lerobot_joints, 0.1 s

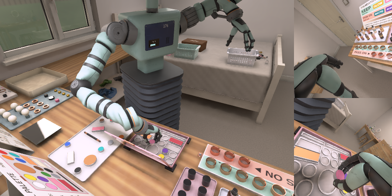R joints 17 51 -26 94 -117 80 91, 392 -267 63, 0 0 -100, 13 99 0, 22, tips 13 23 104, 20 57 105, 5 57 105. L joints 113 79 -88 131 -127 86 -124, 418 176 411, 0 0 -100, -100 0 0, 81, tips 13 10 103, 18 -89 104, 3 -90 105. Torso joints 325. Base. Camera 863 -554 642, -73 43 -53, 53 85 -4
{"right_j1.pos": 17.4, "right_j2.pos": 51.1, "right_j3.pos": -26.0, "right_j4.pos": 94.3, "right_j5.pos": -117.2, "right_j6.pos": 80.4, "right_j7.pos": 91.1, "right_grip.pos": 27, "right_thumb_x.pos": 12.7, "right_thumb_y.pos": 22.9, "right_thumb_z.pos": 104.0, "right_index_x.pos": 19.7, "right_index_y.pos": 57.0, "right_index_z.pos": 105.2, "right_middle_x.pos": 5.4, "right_middle_y.pos": 57.0, "right_middle_z.pos": 104.7, "left_j1.pos": 112.6, "left_j2.pos": 78.9, "left_j3.pos": -88.5, "left_j4.pos": 131.5, "left_j5.pos": -127.0, "left_j6.pos": 85.8, "left_j7.pos": -124.1, "left_grip.pos": 100, "left_thumb_x.pos": 12.7, "left_thumb_y.pos": 10.3, "left_thumb_z.pos": 103.3, "left_index_x.pos": 17.8, "left_index_y.pos": -89.0, "left_index_z.pos": 104.3, "left_middle_x.pos": 3.4, "left_middle_y.pos": -89.5, "left_middle_z.pos": 105.2, "t1.pos": 325.0, "forward.pos": 0.0, "left.pos": 0.0, "turn_left.pos": 0.0}

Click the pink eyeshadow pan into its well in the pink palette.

{"right_j1.pos": 27.6, "right_j2.pos": 45.2, "right_j3.pos": -32.4, "right_j4.pos": 83.4, "right_j5.pos": -117.5, "right_j6.pos": 82.4, "right_j7.pos": 84.9, "right_grip.pos": 8, "right_thumb_x.pos": 13.4, "right_thumb_y.pos": 32.9, "right_thumb_z.pos": 101.8, "right_index_x.pos": 18.8, "right_index_y.pos": 50.7, "right_index_z.pos": 103.1, "right_middle_x.pos": 5.4, "right_middle_y.pos": 51.6, "right_middle_z.pos": 103.0, "left_j1.pos": 112.6, "left_j2.pos": 78.9, "left_j3.pos": -88.5, "left_j4.pos": 131.5, "left_j5.pos": -126.9, "left_j6.pos": 85.7, "left_j7.pos": -124.1, "left_grip.pos": 100, "left_thumb_x.pos": 12.7, "left_thumb_y.pos": 10.3, "left_thumb_z.pos": 103.3, "left_index_x.pos": 17.8, "left_index_y.pos": -89.0, "left_index_z.pos": 104.3, "left_middle_x.pos": 3.4, "left_middle_y.pos": -89.5, "left_middle_z.pos": 105.3, "t1.pos": 325.0, "forward.pos": 0.0, "left.pos": -0.2, "turn_left.pos": 0.0}
